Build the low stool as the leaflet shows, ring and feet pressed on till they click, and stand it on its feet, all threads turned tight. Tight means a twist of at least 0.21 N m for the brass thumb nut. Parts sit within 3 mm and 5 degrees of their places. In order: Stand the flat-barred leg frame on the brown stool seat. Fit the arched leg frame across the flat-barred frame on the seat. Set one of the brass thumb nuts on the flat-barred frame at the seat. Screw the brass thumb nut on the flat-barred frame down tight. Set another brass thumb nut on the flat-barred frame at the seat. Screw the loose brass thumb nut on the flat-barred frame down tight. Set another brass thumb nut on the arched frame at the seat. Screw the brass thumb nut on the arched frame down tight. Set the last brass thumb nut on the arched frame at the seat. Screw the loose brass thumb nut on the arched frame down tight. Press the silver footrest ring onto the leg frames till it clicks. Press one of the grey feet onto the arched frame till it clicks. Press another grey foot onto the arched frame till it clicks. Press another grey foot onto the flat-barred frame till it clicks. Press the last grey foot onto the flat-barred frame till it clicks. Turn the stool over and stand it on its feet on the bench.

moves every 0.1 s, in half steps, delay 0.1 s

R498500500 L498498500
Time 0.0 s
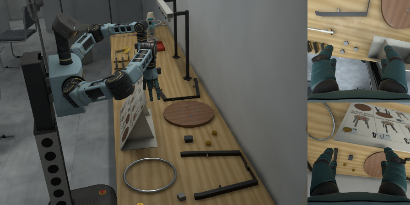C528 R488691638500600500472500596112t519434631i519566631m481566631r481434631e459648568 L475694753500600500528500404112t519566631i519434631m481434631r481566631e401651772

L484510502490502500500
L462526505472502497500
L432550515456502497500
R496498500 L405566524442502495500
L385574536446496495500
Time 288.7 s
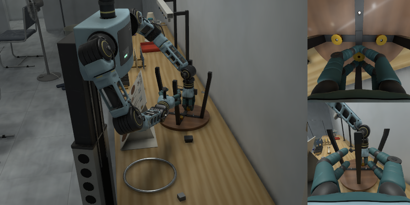C528 R515699647535500594594500465046t519469631i519531631m481531631r481469631e469668531 L538744691500600500535500594000t519503630i519497631m481498630r481504630e489635715

L513504494t499495497i500509495m500508496r500492496
L526508489
L535510485
L535512485t499493497i500512494m500511494r500488494
L525508488t499492497i500513494m500512494
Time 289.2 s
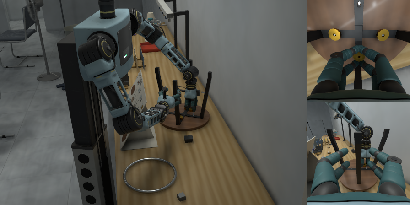C528 R515699647535500594594500465046t519469631i519531631m481531631r481469631e469668531 L542745690500600500535500594000t519503630i519497630m481498630r481504630e490638713

hold
Lt499494498i500510495m500509496r500491496
Lt499496498i500507496m500506497r500494497
Lt499498499i500506497m500504498r500495498
Li500505497r500495498
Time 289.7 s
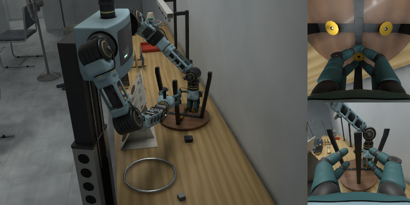C528 R515699647535500594594500465046t519469631i519531631m481531631r481469631e469668531 L545746689500600500535500594000t520502631i519497631m481498630r481504630e492640711

L498500496t499497498i500507497m500506497r500493497
L498502496502502499500t499496498m500507497
L498506496i500508496m500508496r500492496
L498510496t499495498i500509496m500509496r500491496
L498512496m500508496
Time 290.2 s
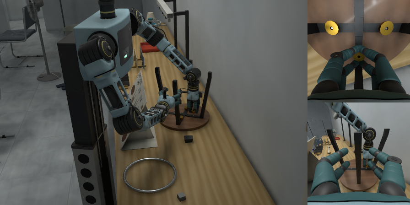C528 R515699647535500594594500465046t519469631i519531631m481531631r481469631e469668531 L545747688500600500535500594000t520503630i519497631m481497631r481504630e492641711

L499512498i500508496r500492496
L497498499t499496498m500507497r500493497
hold
hold
hold
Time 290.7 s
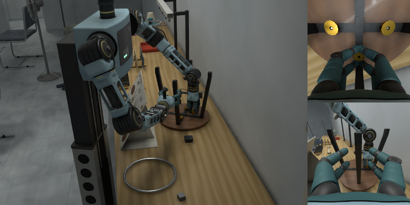C528 R514699647535500594594500465046t519469631i519531631m481531631r481469631e469668531 L545748688500600501536499593000t520502630i519497631m481497631r481504630e492642710

hold
Lr500492496
hold
L490494503
L477486507
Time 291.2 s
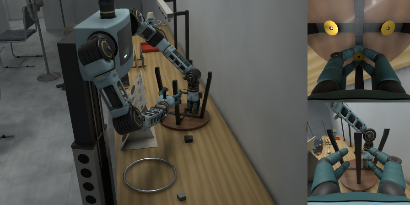C528 R515699647535500594594500465046t519469631i519531631m481531631r481469631e469668531 L545748688500600501535499593000t520503630i519497631m481497631r481504630e492641710

L464478513
L458474514
L463476511
L477484507
hold
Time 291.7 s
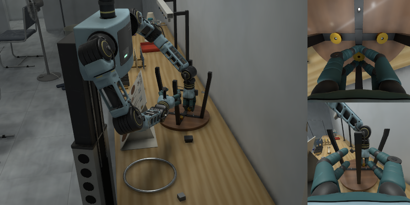C528 R514699647535500594594500465046t519469631i519531631m481531631r481469631e469668531 L539744691501600501535499594000t520503630i519497631m481497631r481504630e489636715

Lm500508496
L497498499
hold
hold
L508504494
L522508489
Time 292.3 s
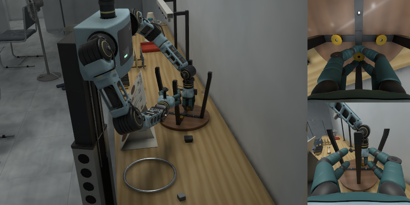C528 R515699647535500594594500465046t519469631i519531631m481531631r481469631e469668531 L538744691500600501535499593000t520503630i519497631m481497631r481504630e489635715

L531512487497498499500
L535512485
L525508488
hold
L503500496
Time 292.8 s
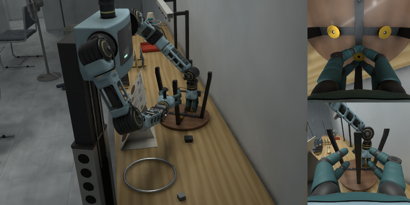C528 R515699647535500594594500465046t519469631i519531631m481531631r481469631e469668531 L544746689500600499535501594000t520503630i519497631m481497631r481504630e491639712

hold
hold
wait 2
L499502498
L499506498503500501500
L498510496
